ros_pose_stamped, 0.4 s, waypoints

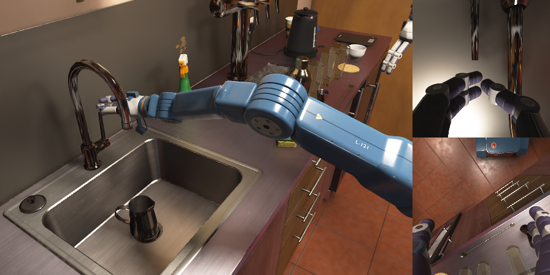R 546 -225 1132, 0 0 -100, 0 100 0, 126, tips 0 -75 146, 12 74 147, -12 74 147. L 723 735 1102, 72 67 -18, -66 74 11, 0, tips 0 8 145, 12 -7 147, -12 -7 147. Camera -187 785 1566, 77 -31 -56, -38 -92 -1
right_pose: {position: {x: 0.5461, y: -0.2250, z: 1.1325}, orientation: {x: 0.000, y: -1.000, z: 0.000, w: 0.001}}
right_gripper: {position: 0.1261}
right_thumb: {thumb_x: 0.0000, thumb_y: -0.0749, thumb_z: 0.1456}
right_index: {index_x: 0.0115, index_y: 0.0736, index_z: 0.1467}
right_middle: {middle_x: -0.0115, middle_y: 0.0736, middle_z: 0.1467}
left_pose: {position: {x: 0.7227, y: 0.7347, z: 1.1024}, orientation: {x: -0.241, y: 0.729, z: 0.265, w: 0.584}}
left_gripper: {position: 0.0000}
left_thumb: {thumb_x: 0.0000, thumb_y: 0.0078, thumb_z: 0.1453}
left_index: {index_x: 0.0115, index_y: -0.0066, index_z: 0.1467}
left_middle: {middle_x: -0.0115, middle_y: -0.0067, middle_z: 0.1467}

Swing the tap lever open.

right_pose: {position: {x: 0.5467, y: -0.2251, z: 1.1322}, orientation: {x: 0.000, y: -1.000, z: 0.000, w: 0.001}}
left_pose: {position: {x: 0.7523, y: 0.7565, z: 1.0958}, orientation: {x: -0.244, y: 0.733, z: 0.265, w: 0.577}}
left_thumb: {thumb_x: 0.0000, thumb_y: -0.0133, thumb_z: 0.1340}
left_index: {index_x: 0.0115, index_y: 0.0104, index_z: 0.1384}
left_middle: {middle_x: -0.0115, middle_y: 0.0103, middle_z: 0.1384}
